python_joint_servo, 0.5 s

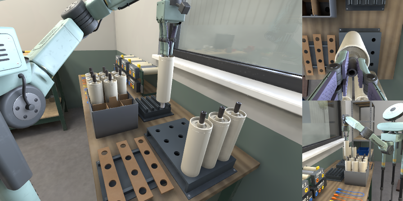R joints -3 123 69 80 59 113 51, 553 -345 341, 1 0 -100, 63 -77 1, 13. Torso joints 605. Base. Camera -2 -407 403, 88 18 -44, 22 -97 5
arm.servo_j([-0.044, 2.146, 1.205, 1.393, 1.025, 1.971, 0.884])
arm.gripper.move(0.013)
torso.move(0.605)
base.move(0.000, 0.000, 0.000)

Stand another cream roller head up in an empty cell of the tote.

arm.servo_j([-0.375, 2.152, 1.095, 1.498, 0.961, 2.011, 1.049])
arm.gripper.move(0.000)
